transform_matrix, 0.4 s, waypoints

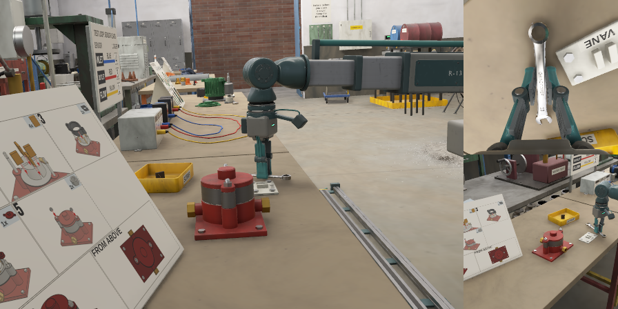R 690 82 22, 0 0 -100, 48 88 0, 12. Base. Camera 829 1253 302, -5 -98 -20, -100 7 -5
matrix: -0.879 0.477 0.002 0.690 0.477 0.879 0.000 0.082 -0.002 0.001 -1.000 0.022; gripper: 0.012
base: 0.000 0.000 0.000

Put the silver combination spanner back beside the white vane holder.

matrix: -0.879 0.477 0.003 0.688 0.477 0.879 0.000 0.082 -0.003 0.001 -1.000 0.016; gripper: 0.000
